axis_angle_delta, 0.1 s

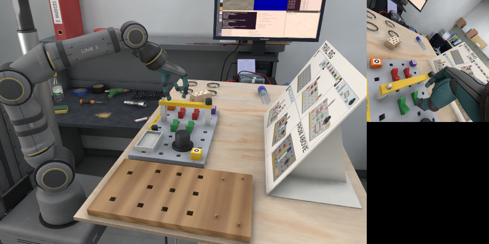R 370 195 122, 3 2 -100, 87 49 4, 19, tips 13 17 105, 13 62 105, 5 36 62. Base. Camera 576 -591 438, -21 87 -44, 97 23 -1

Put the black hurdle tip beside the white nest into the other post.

position: -5.2 -2.7 -2.7; rotation: -0.15 0.19 -0.97 6.2; gripper: 1.9; thumb: 0.1 0.0 0.0; index: 0.0 0.0 0.0; middle: 0.0 0.0 0.0
